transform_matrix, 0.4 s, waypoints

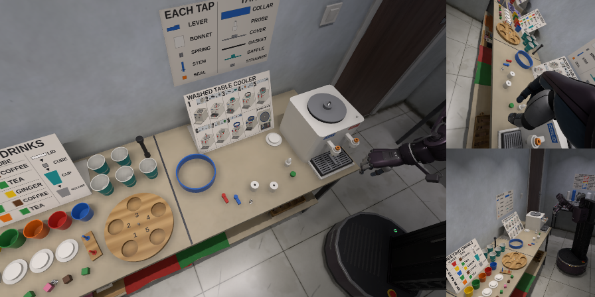R 494 75 303, 0 0 -100, 97 23 0, 12, tips 12 22 105, 13 56 105, 6 37 63, -8 34 56, -18 33 50. Base. Camera 801 590 988, 20 -49 -85, -91 -41 2
matrix: -0.235 0.972 0.002 0.494 0.972 0.235 -0.001 0.075 -0.001 0.002 -1.000 0.303; gripper: 0.012; thumb: 0.012 0.022 0.105; index: 0.013 0.056 0.105; middle: 0.006 0.037 0.063; ring: -0.008 0.034 0.056; little: -0.018 0.033 0.050
base: 0.000 0.000 0.000

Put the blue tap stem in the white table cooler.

matrix: -0.237 0.971 0.002 0.493 0.971 0.237 0.000 0.074 -0.001 0.001 -1.000 0.303; gripper: 0.011; index: 0.013 0.057 0.106; middle: 0.005 0.037 0.063
base: 0.057 0.075 -0.022
